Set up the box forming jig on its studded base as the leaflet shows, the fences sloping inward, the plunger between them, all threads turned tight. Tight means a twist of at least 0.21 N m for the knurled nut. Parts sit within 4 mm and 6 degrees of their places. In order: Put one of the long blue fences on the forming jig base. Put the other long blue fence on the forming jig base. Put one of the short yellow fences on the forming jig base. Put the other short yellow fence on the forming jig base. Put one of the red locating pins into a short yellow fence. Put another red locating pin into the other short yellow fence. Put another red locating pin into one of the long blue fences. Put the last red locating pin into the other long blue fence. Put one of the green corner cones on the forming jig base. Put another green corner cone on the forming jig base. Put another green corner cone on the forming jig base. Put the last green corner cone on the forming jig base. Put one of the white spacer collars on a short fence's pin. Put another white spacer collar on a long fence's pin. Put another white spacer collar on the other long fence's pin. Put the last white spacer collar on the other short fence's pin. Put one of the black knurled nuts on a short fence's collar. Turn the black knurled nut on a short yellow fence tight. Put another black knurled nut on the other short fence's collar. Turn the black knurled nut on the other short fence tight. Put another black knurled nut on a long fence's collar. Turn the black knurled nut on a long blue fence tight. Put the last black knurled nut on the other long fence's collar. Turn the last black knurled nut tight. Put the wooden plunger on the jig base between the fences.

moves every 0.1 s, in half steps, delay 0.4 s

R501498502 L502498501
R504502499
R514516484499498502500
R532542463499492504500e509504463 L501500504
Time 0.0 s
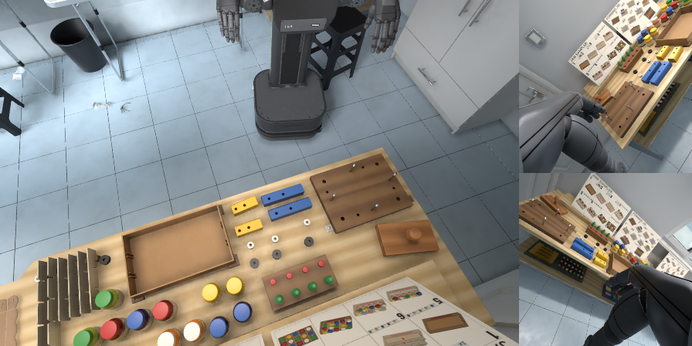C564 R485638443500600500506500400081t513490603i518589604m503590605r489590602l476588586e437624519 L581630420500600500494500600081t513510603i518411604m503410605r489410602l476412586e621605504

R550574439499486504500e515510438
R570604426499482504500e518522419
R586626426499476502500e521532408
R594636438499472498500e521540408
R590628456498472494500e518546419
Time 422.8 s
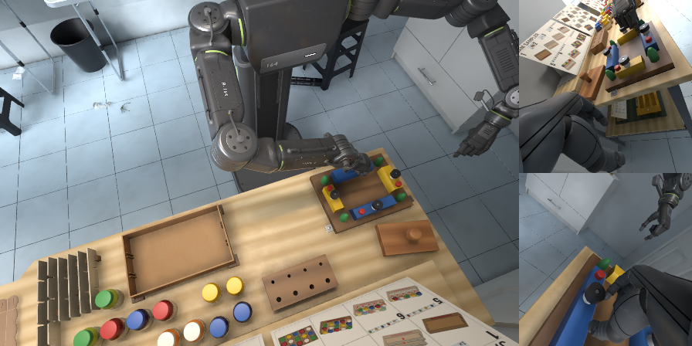C564 R578702352500600500597500523019t513518604i512562605m505537562r492533555l482533549e487632333 L664693365500600500565500576026t513488605i513435605m505463562r492467555l482467550e648619440

R496498547
R509498551
R519498549t509505500
R489498528t513510500
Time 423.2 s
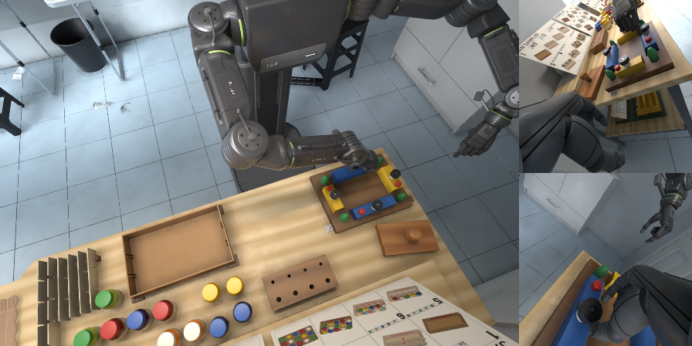C564 R584702356500600500597501523019t509517604i513560605m505537562r492533555l482533549e493633334 L665693366500600500565500576026t513488605i513435605m505463562r492467555l482467550e648619440

R452498504t517517501
R453498479t513518499
R476498465t502504500
R498498459t496498500e499484496
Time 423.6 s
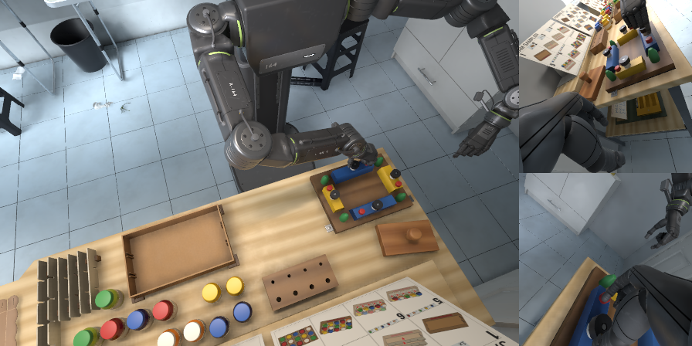C564 R585702362500600499597501523033t501504603i513561605m505537562r492533555l482533549e496633335 L664692365500600500565500576026t513488605i513435605m505463562r492467555l482467550e648619440

R499500457e499484496
R484500453t497497500i499497500e488484493
R474500457i499494500
R508498481t499499500
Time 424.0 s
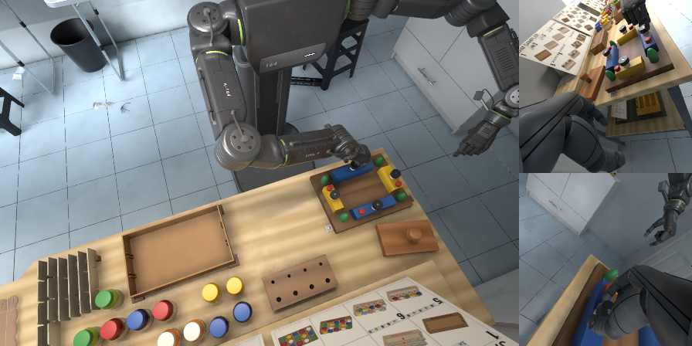C564 R580701360500600500597500523015t517522604i513562605m505537562r492533555l482533549e490633333 L664692366500600500565500576026t513488605i513435605m505463562r492467555l482467550e648619441

R546498509i500492499
R547498531i500498500
R520498538i500501500
R497498542
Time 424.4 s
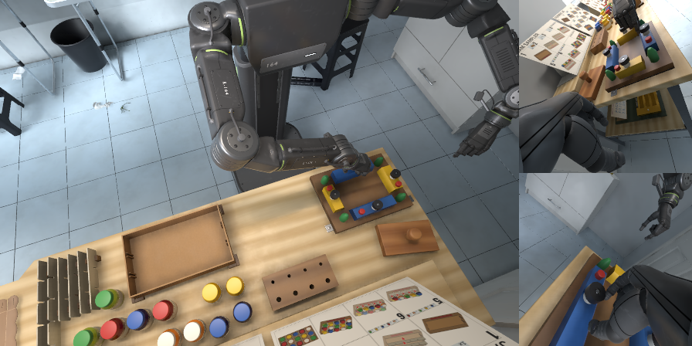C564 R578702352500600500597500523019t513519604i512563606m505537562r492533555l482533549e488630332 L664693365500600500565500576026t513488605i513435605m505463562r492467555l482467550e648619440

R495498545
R509498551t506501501
R519498551t509504501
R498498532t511510500
